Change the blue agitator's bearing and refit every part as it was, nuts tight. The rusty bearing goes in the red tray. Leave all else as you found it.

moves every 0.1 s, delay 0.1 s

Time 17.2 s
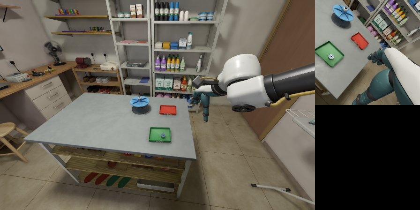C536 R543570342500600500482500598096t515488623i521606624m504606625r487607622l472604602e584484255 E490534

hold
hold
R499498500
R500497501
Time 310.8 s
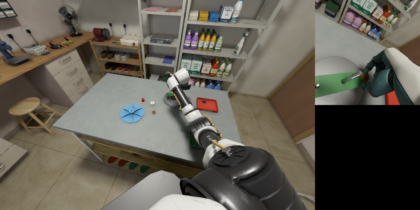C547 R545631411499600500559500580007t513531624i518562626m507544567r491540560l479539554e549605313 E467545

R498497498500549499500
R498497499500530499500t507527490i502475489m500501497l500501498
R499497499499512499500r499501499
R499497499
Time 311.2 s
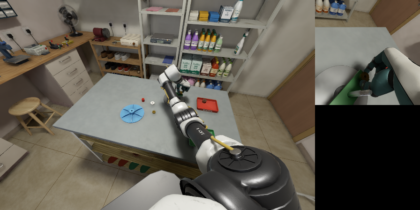C547 R545631410500600500593500538007t515531624i518562626m507545564r491541557l479541552e532598321 E467545

hold
Rt505525490i500474488r500501499l500501499
R499497499500497500500t502512496i499486495
R500497499500493500500t500499500i501500500r500499500l500500501
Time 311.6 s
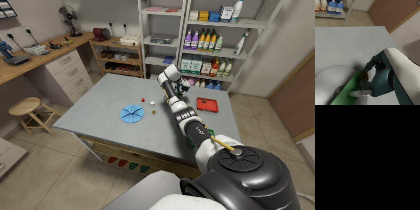C547 R545631410501600500593499537008t516531624i519562626m507545563r490542556l478541551e531597322 E467545

R501497499500484501500t500498500i501502500r500499501l500499501
R500497499500473501500t500496500i501504500
R500497499500461500500t500496500i499506500m500499503r500500502l501499502
R501498499500451500500t499496500i497505500m500499506l501499504
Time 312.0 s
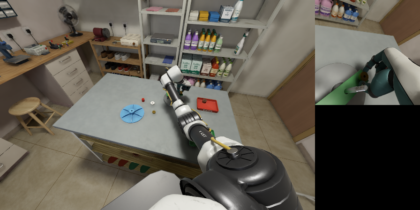C547 R545630411500600500579500561013t516527624i520565626m507545563r490541557l478541552e537601318 E467545

R500498499500446500500t499499500r500499505l501499503
R500498499500443500500i497500499m500500506l501498503
R499497499500444501500m499500506l501499503
R499497498500446501500r500500502
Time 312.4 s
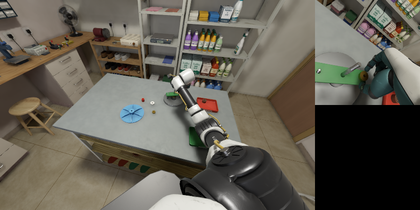C547 R545630411501600500517500599016t515525624i516568625m507544570r490540562l479539556e556604312 E467545

R499497499500449501500i499500500r500500502l500500502
R500498499500452501500m500500501r500500502
R500498499500456501500r500500502l500500501
R500498499500459501500r500500502l500500501
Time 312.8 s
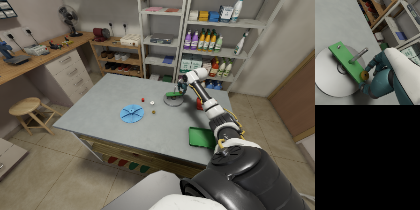C547 R544630411501600500450500586016t515525624i515569625m506544574r490540564l479538558e570596312 E467545

R500499499500461501500l500501501
R499499499500462500500
R498498498500474500500
R498497498500487500500
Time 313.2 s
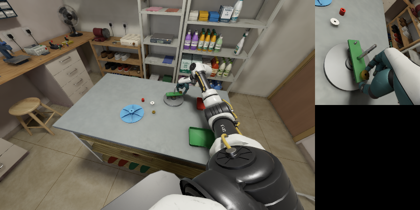C547 R544631411500600500413500549016t515525624i515569625m506543574r490540566l478539559e564588321 E467545

R500498497
R500498497
hold
R500498499500502500500t500505500i500496500
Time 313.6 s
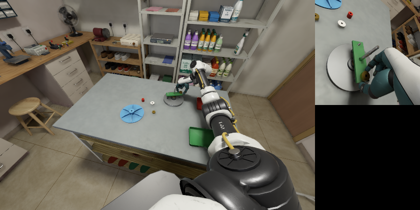C547 R544631411500600500410500544016t515525624i515569625m506543574r490540566l479539559e561586323 E467545

R498498499500506500500
R498498499500513500500i500496500
R499498498500523499500t500504500i500495500
R500498498500533500500t500499500i500495500
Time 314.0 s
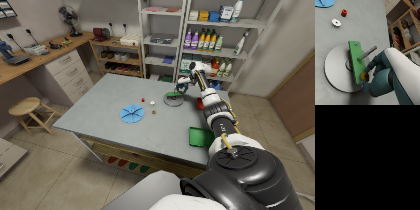C547 R544631411500600499416501555011t515529624i515566625m506543574r490540566l479539559e562587322 E467545

R499498497501540500500t501507498i501493498
R499498498501543500500t502517494i502484494m500500497r500500497l500500498
R499498498500545500500t503526490i504475489l501500497
R500497498500547501500m500500497r500500497
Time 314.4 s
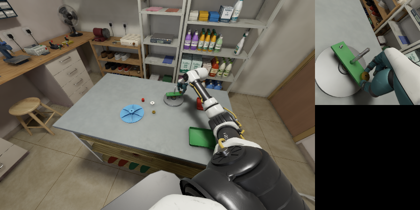C547 R544631411501600500457501590007t514531624i515563625m506544572r490540564l478539558e569595313 E467545

R500497498501551500500t503518494i503481493m500500497r500500497l501501497
R500497498501554499500t504513496i502485495m500500497r500500497
R500497498500550499500t504510498i502489497m500500497r500500497l500500498
R501497498500536499500t506513497i502487496m500500497r500500497l500500498
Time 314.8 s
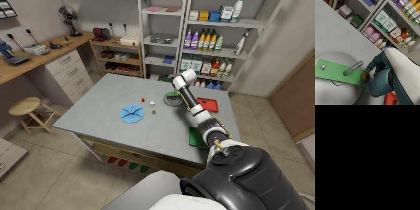C547 R544631411500600500526500597007t511532623i515563625m506544569r490540561l479540555e559604311 E467545

R500498498500495500500t507514496i502485495m500500497l500500498
Rt508514496m500500497r500501498l500501498
Rt509514496m500500497r500501498l500501498
Rt506514496m500501498
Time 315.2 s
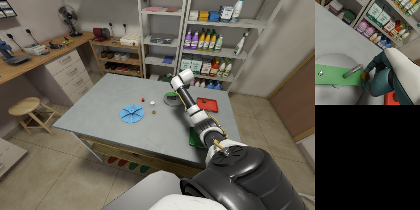C547 R544631411499600500529500596007t513532624i515563625m506544565r490540558l479541552e555605311 E467545

hold
R499498498500501500500t506517494i503483494m500501499r499501499l500501499
R500497498500506500500t506520493i503480493
R500497498500513499500t507522492i504478491r499502499
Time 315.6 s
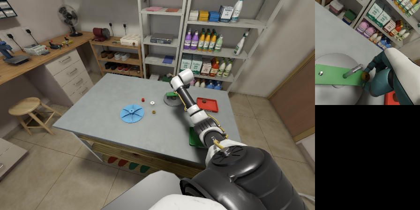C547 R544631411499600500530500595007t513532624i516563625m506545563r490541556l478542551e555605311 E467545

R499497498500518499500t507524491i504475490
R499497498500519499500t508524491
R499497498500517500500r500501500
R498497499500514500500t509524491i496475489
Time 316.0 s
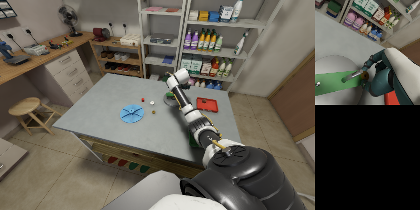C547 R544631411501600500551500586005t513533623i525561625m506545563r490542556l478542551e549605313 E467545

R498497500500509500500
Rt512523491i497475489
Rt514525490i504477491
hold
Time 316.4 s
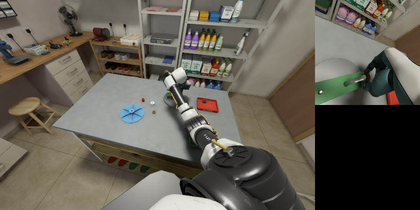C547 R544631411500600499560500580007t511532624i515563625m506545563r490543556l478542551e545604314 E467545

R500497498
R500497498501501500500t508515496i502487496
R500497499501503500500t500501500i500499500
R500497499500505500500t500498500i500502500
